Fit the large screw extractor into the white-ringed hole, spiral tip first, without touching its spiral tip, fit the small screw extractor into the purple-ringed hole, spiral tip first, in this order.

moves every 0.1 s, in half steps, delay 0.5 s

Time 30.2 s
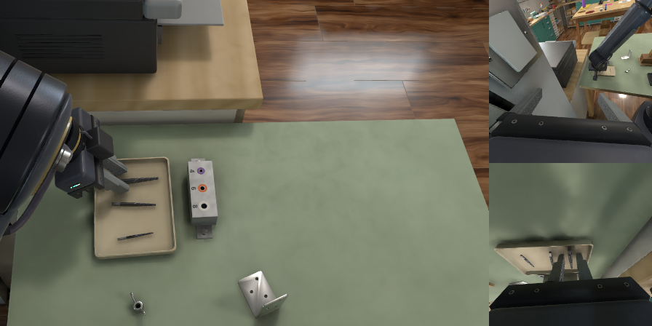C558 R477689353550586510480500598021e466578301 L376608342572551548538529412110e289571250

hold
R503478496498496498500
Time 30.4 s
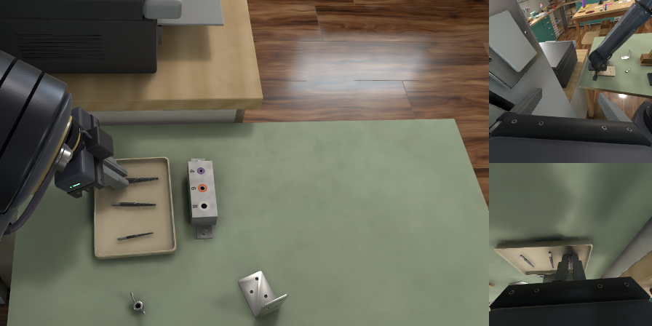C558 R477689353550586510480500598007e466578301 L376608342572551548538529412110e289571250

R507456495495488495500
R513444492485466490500
R521444491476442483500
R526452489467428475500
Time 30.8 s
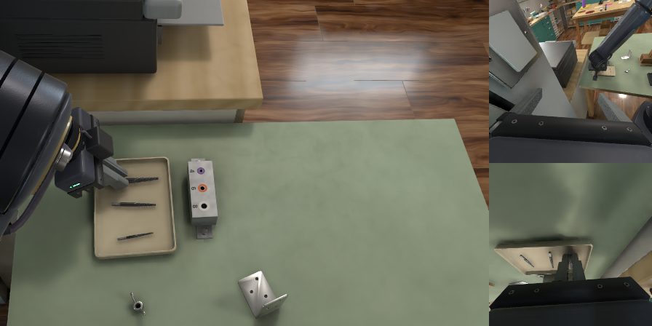C558 R477689353550586510480500598007e466578301 L376608342572551548538529412110e289571250

R526460487464424471500
R526466487458422466500
